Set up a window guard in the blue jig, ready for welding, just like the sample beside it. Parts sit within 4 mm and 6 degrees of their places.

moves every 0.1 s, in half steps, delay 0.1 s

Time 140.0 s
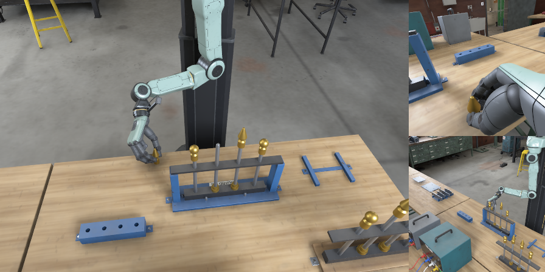C546 R454712428554575461441500419013t520539648i531570649m508573650r487549571e510671525

R512428493500498500500
R520412487r500501498
R532406480500496500500
R541408474502494501500
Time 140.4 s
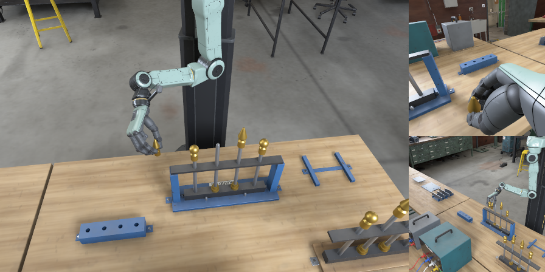C546 R458695426554575461442500419013t520539648i531570649m508572649r487550568e510671525

R546410470
R549412468500496500500
R549416468500494500500
R552418467503494499500
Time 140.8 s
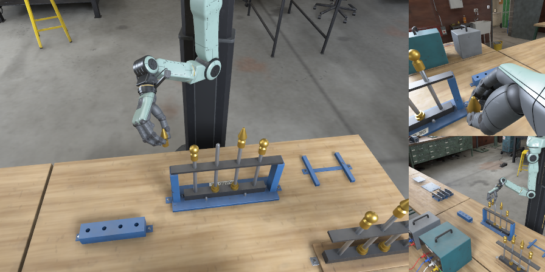C546 R468676419554576464444500417013t520539648i531570649m508572649r487551568e506671524

R554418464
R555422462500496500500
R558424461500494500500
R560426458500494500500
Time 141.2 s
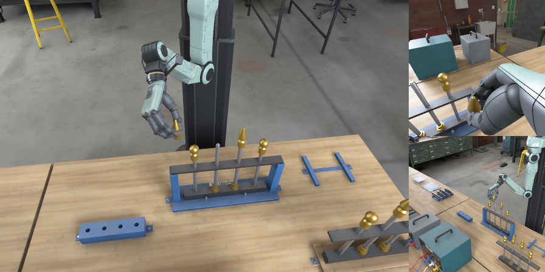C546 R482656410554577467447501415013t520539648i531570649m508572649r487551568e496671512

R563432455502496501500
R566436452502496501500
R570442447500496500500
R571450446500496500500
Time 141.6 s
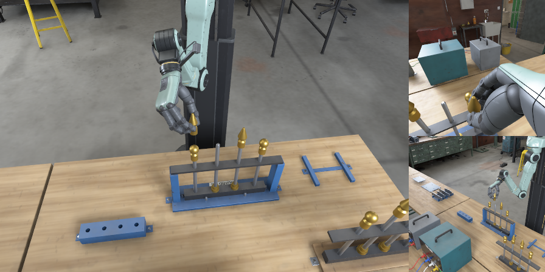C546 R495644401554578469449502414013t520539648i531570649m508572649r487551568e493670499

R571464446502494501500
R566478450502494501500
R543502466
R520522484
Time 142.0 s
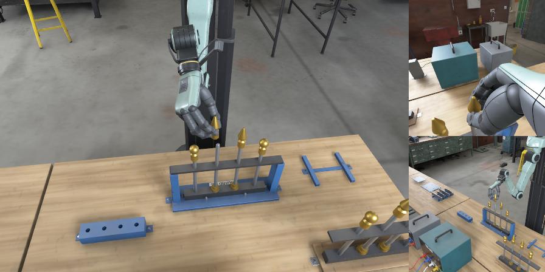C546 R510637390555579473453502412013t520539648i531570649m508572649r487551568e495665483

R504518498
hold
hold
hold
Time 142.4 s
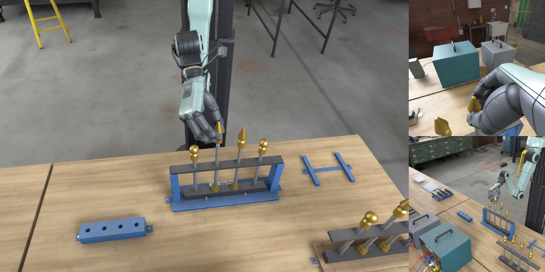C546 R511640389555579472452502412013t520539648i531570649m508572649r487551568e496666484

R501502498504498500500
R501504498508498503500
R501506498508500505500
R501506498508500505500m500492497r500501500
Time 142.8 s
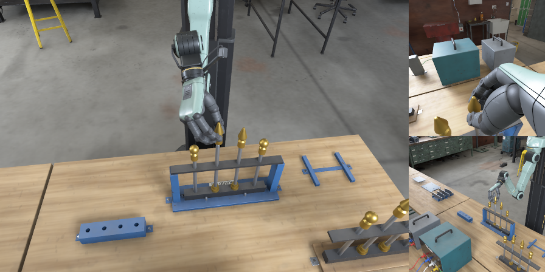C546 R511642389553581476453505412013t520540648i531571649m508572649r487551568e496665482

R500508500508500503500
R500512500
R500516500502500501500
R499516502
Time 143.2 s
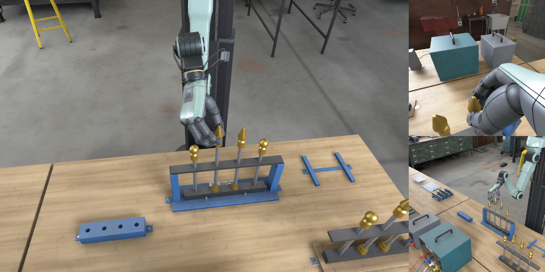C546 R511644389552583479453508412013t520539648i531571649m508572649r487552568e496665481

R499516502
R500516500
R502512501
hold
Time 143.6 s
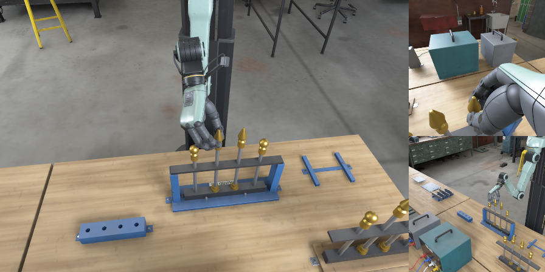C546 R511648389552583480453508412013t520539648i531570649m509572649r487552568e497666484

hold
hold
R500500500502500501500
R501498498503500502500
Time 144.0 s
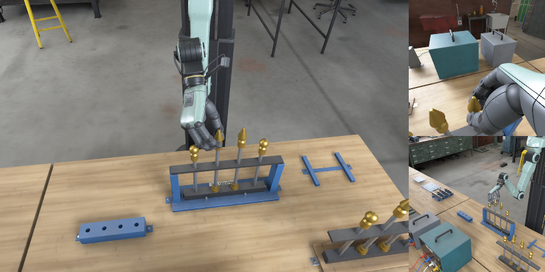C546 R511648389552583480453508412013t520539648i531570649m509572649r487552568e497666484

R501498498502500504500
hold
hold
hold
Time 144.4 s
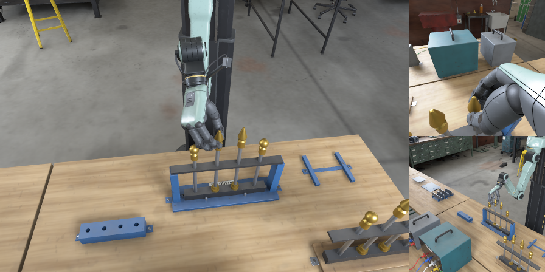C546 R511648389550584481453508412013t520539648i531570649m509572649r487552568e497666483

Rt500505499i500499500m499496498
Rt501500500i500499500m500499500
R500500500t500499500i500501500m500501500
hold
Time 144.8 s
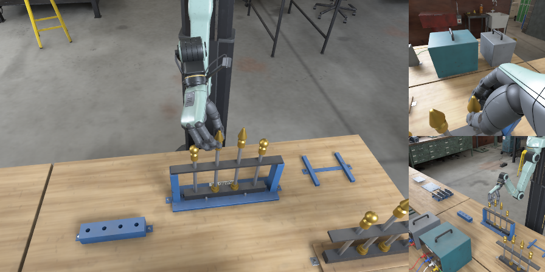C546 R511648389550584481453508412014t521538649i531571649m508572650r487552568e497666483

Rt499500500i500501500m500501500
Rt500499500i500501500m500502500
Rt500495500i500505500m500506500r500500501
Rt500491500i500510500m500510500r500498505
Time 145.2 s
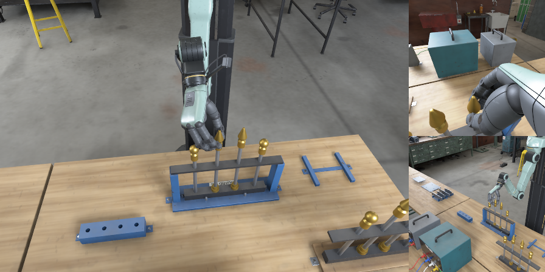C546 R511648389550584481453508412018t520537649i531573649m508575650r487552568e497666483

Rt500493500m500508500r500497508
Ri500506501r500497508
Rm500501500r500499506
Rr500500504
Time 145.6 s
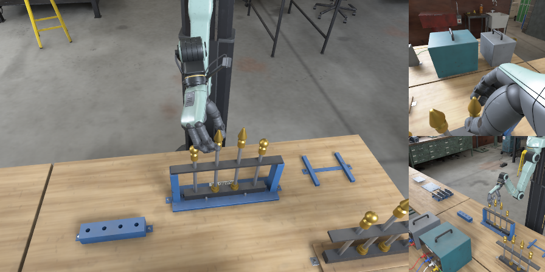C546 R511648389550584481453508412035t520529649i531583650m508583650r487548577e497666483

Rr500500503
hold
hold
R480488509
R460476515t500498500i500502500m500502500
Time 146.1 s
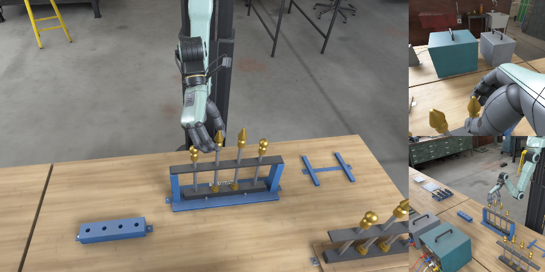C546 R511648389550584481453508412035t520529649i531583650m508583650r487548580e497666483

R455472518497500498500
R458474521494500498500
R467472522493500500500t500496500i500504500m500504500
R479470522493500500500t500499500i500502500m500501500
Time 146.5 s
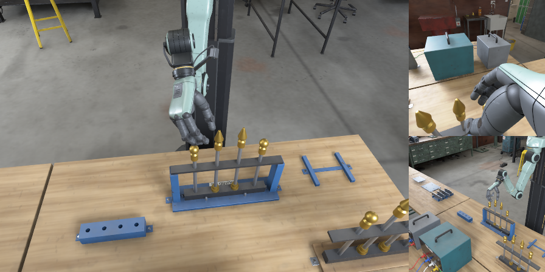C546 R502642393551583478453506412039t520527649i531585650m508585650r487548580e493665483

R485470519493500500500t500496500i500504500m500504500
R486472515494500498500t500499500i500501500m500501500
R486474515496500500500t500495500i500504500m500504500
R486478515496500500500t500499500i500501500m500501500
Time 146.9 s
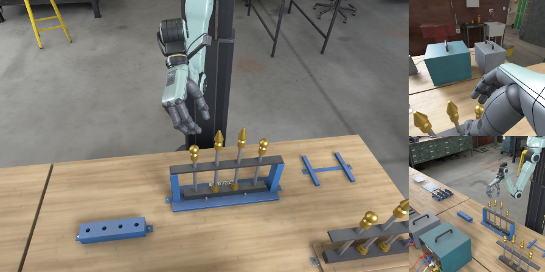C546 R498636397551582474452502412045t520524649i531588650m508589650r487548580e490665483

R489484514494498498500t500496500i500504500m500504500
R492490512494500498500t500499500i500501500m500501500
R495500508496500500500t500496500i500504500m500504500
R498508503t500493500i500506500m500506500
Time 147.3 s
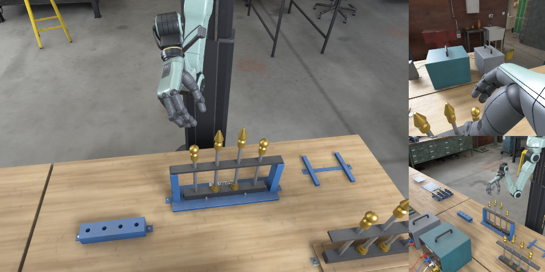C546 R495632400552580470452498412051t519521649i531592650m509592650r487548580e489665483

hold
hold
hold
hold
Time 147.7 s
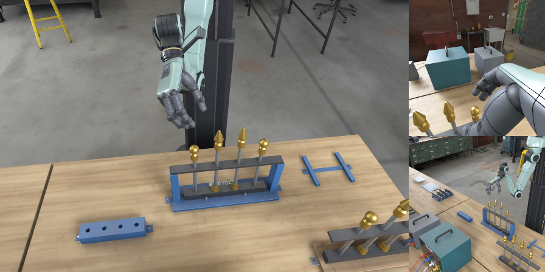C546 R495633400552580470453497412063t519515649i531597650m509598650r487548580e489666485

hold
hold
hold
hold
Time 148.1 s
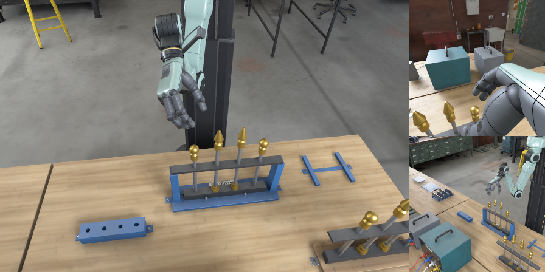C546 R495633400552580470453497412064t519514649i531597650m509598650r487548580e489666485

hold
hold
hold
hold
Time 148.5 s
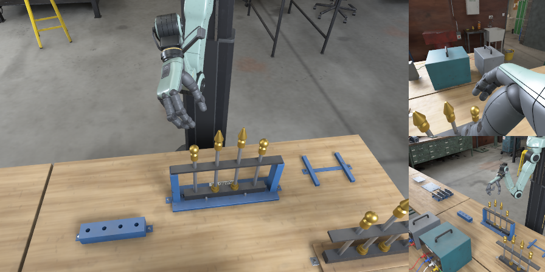C546 R495633400552580470453497412064t519514649i531597650m509598650r487548580e489666485

done
